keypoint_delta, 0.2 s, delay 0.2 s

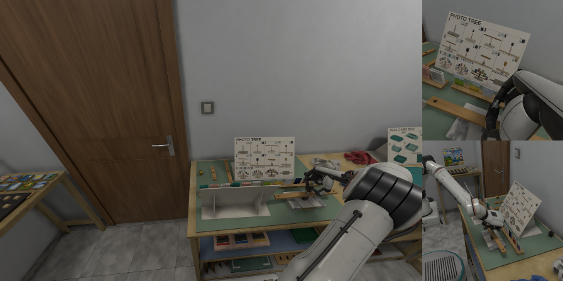R 549 653 527, -38 93 -3, -7 0 100, 10, tips 25 44 154, 25 86 156, 9 64 89, -14 60 80, -31 59 73. Base. Camera 775, 0 53 85, 100 0 0

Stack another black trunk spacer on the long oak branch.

R499534500501500510502500491t501512495i502487493m500500500r500500500l501500500 B500500500
